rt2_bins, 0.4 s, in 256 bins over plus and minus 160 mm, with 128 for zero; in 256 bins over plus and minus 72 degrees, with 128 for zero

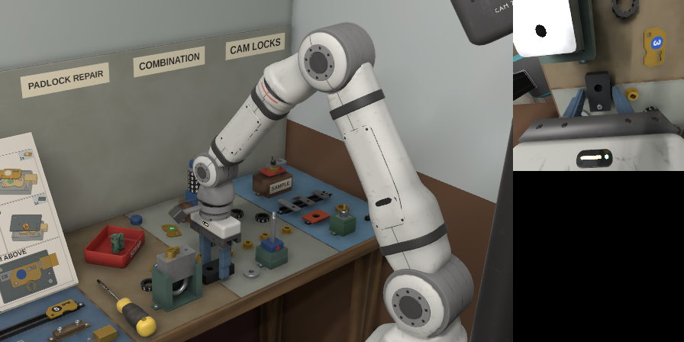R 523 -45 23, -1 1 -100, 97 -26 -1, 51. Base. Camera -223 938 792, 50 -76 -41, -83 -56 3

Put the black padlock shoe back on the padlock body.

0 128 128 128 128 128 128 155 128 128 128
